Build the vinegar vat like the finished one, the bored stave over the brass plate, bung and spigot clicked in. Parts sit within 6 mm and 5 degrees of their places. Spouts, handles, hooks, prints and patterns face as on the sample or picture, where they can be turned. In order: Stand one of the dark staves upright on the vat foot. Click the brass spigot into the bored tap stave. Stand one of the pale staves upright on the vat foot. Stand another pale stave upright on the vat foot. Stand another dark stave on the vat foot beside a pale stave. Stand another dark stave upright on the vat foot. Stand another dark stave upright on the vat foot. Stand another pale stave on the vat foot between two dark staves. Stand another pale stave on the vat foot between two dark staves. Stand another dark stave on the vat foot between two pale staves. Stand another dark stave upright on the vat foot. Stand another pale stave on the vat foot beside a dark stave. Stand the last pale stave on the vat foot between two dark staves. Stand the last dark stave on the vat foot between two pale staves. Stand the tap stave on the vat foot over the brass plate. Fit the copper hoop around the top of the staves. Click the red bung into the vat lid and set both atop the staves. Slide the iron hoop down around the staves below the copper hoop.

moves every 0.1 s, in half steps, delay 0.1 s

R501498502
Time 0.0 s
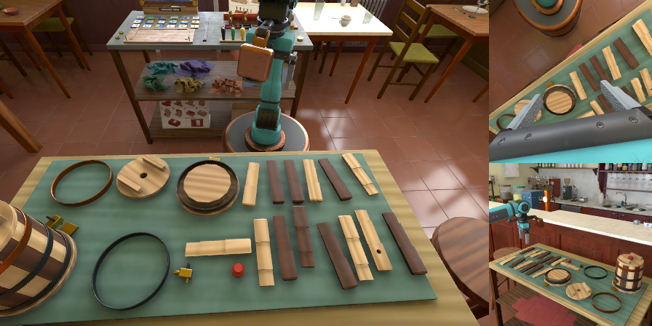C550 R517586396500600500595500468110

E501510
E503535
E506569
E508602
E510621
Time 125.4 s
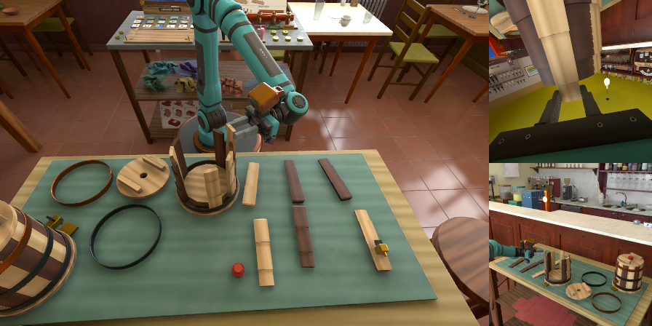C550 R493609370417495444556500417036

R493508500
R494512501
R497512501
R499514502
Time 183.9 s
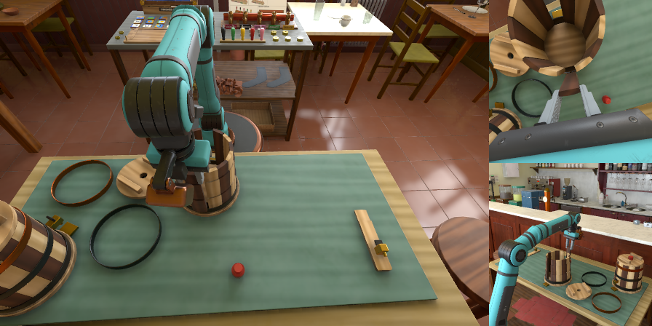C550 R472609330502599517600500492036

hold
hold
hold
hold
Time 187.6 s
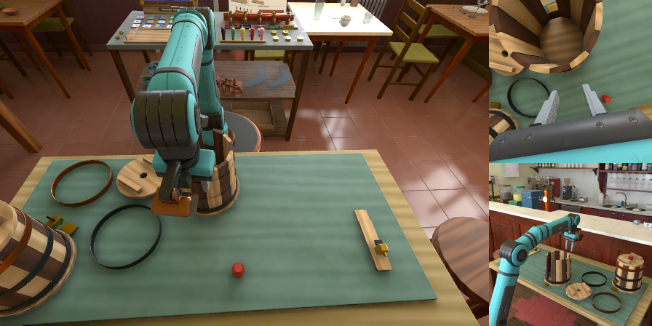C550 R475613325501599515600500492046

R625500458470498502500
R639506459466498503500
R650510464462498503500
R654514466458498503500
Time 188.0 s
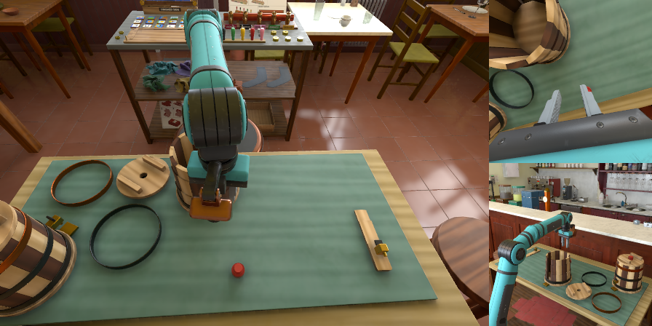C550 R490613319499600503600501493037

R656516471454498503500
R658518473452498501500
R659520475450498501500
R659518477450498501500
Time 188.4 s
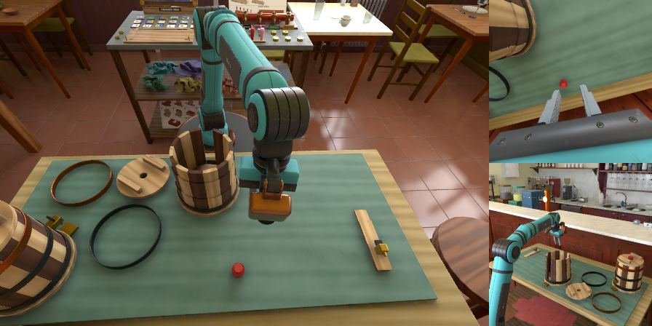C550 R517616313497598478600502493037

R659520479448496502500
R659520481448496502500
R657522482448494499500
R657524482450494499500
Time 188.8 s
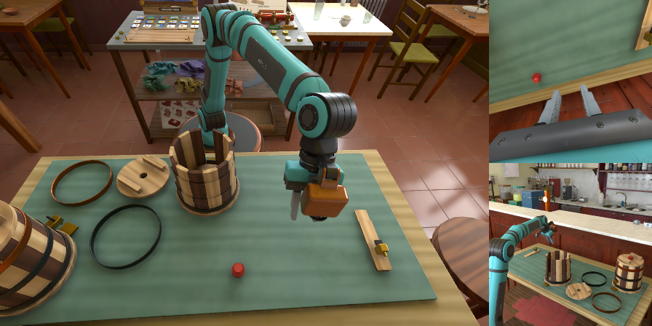C550 R540619310496589454600502494037

R657526485452494499500
R659528486454494500500
R658532487456492500500
R656534488460492500500
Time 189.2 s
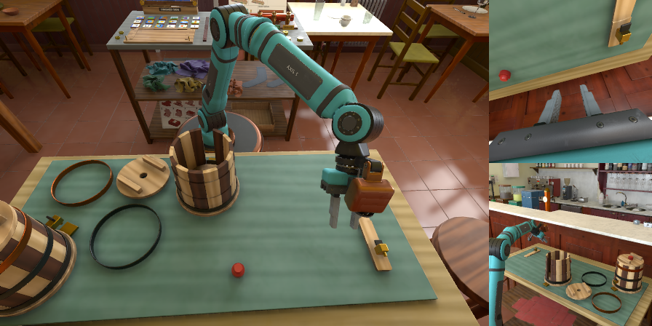C550 R564624307497575434600501496037

R648538489464492497500
R640538493468492497500
R622542494472492498500
R602544497478494498500
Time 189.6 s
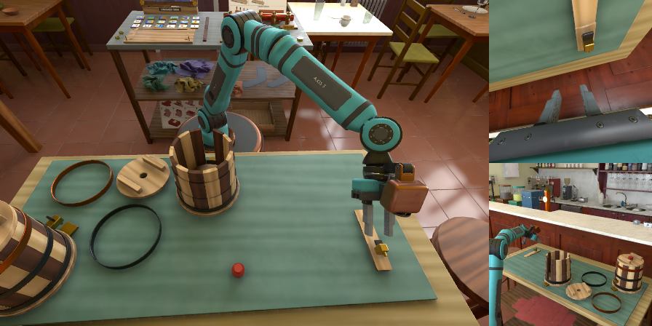C550 R586630305500561421600500500037

R568546498484496500500
R538544500
R514536500
R504528502
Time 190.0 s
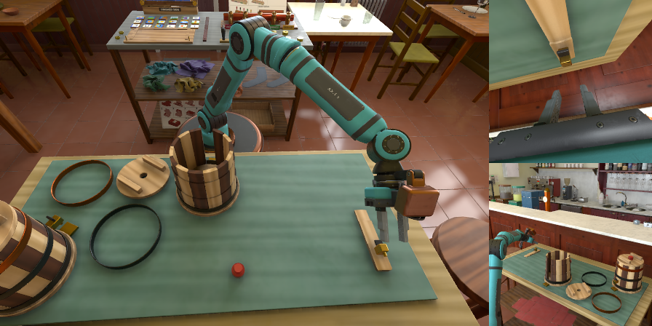C550 R597637304501555416600500502037

hold
hold
hold
hold
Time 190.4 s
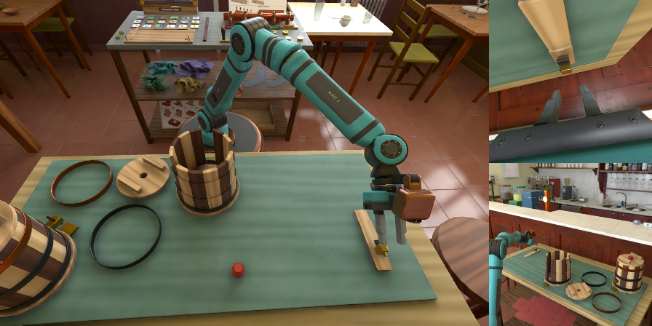C550 R597640304502554416600500502037

R498518502
R500538504
R500556504
R500560504
R500552502
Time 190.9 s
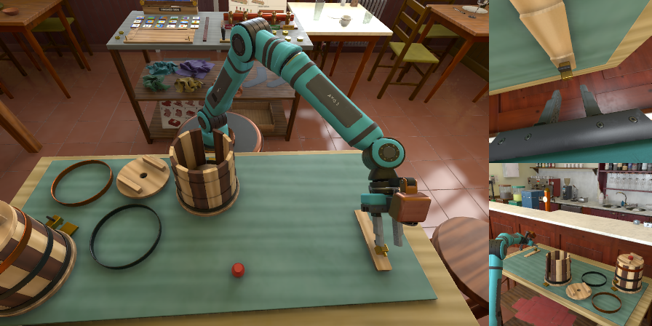C550 R597644304502554416600500502037

R498544502
R498532502
R498520502
hold
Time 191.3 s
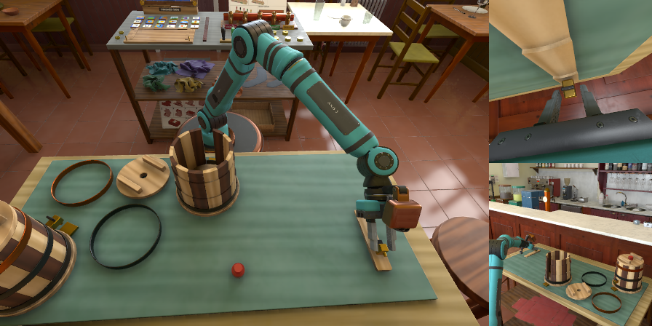C550 R597652304502554416600500502037

hold
hold
R500496502500500498463
hold
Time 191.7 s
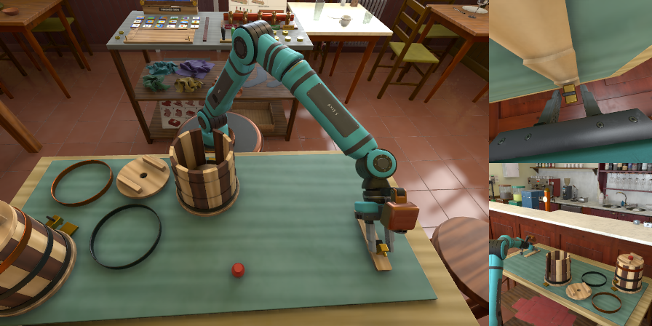C550 R597654304502554416600500502037

hold
hold
hold
R498488504
R498478504
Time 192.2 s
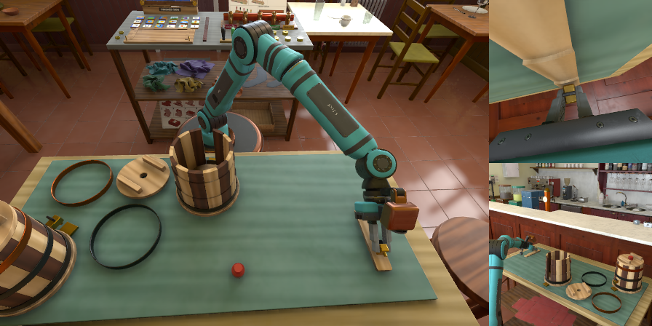C550 R597654304502554416600500502020

R498462504
R498448504500498502500
R492440508500492508500
R486438514500484516500
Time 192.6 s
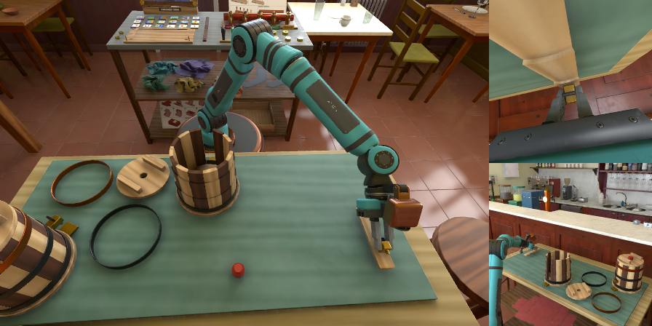C550 R597649304502555416600500503020

R475442521499476524500
R467448528498470532500
R459454537499466536500
R452458543499464540500
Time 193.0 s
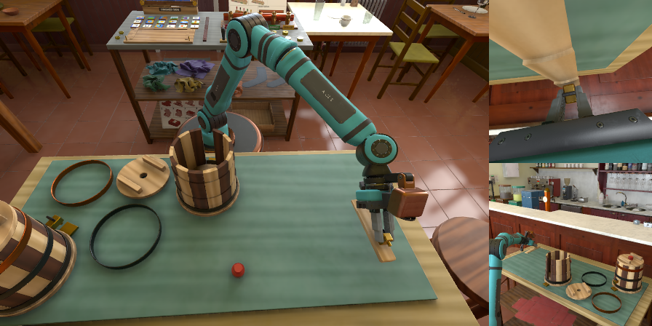C550 R594642306505555416599510512020

R445462549499464540500
R439462552499462541500
R434468559500462539500
R431468562499462540500
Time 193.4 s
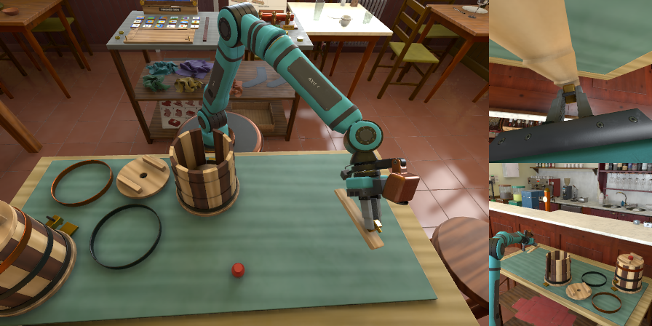C550 R586636314510556418589532532020

R429470566499462540500
R424472568501462540500
R422474574501462541500
R419476577501462540500
